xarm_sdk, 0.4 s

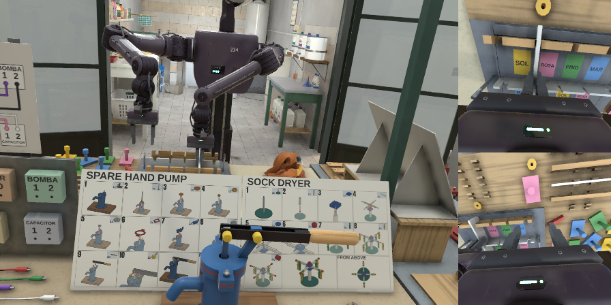R 484 -325 194, 0 0 -100, 1 -100 0, 59. L 392 -103 80, 0 0 -100, 0 -100 0, 5. Base. Camera 1864 -144 664, -94 10 -34, 8 99 8
right.set_servo_cartesian([484.3, -324.9, 194.5, -180.0, 0.2, 0.3])
right.set_gripper_position(455)
left.set_servo_cartesian([392.2, -102.9, 80.0, -179.9, -0.2, 0.2])
left.set_gripper_position(40)
base.move(0.0, 0.0, 0.0)

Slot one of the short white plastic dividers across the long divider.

right.set_servo_cartesian([484.3, -324.9, 193.8, -180.0, 0.2, 0.3])
left.set_servo_cartesian([391.9, -102.7, 68.4, -180.0, -0.2, 0.3])
left.set_gripper_position(0)
base.move(-0.1, 0.0, 0.0)
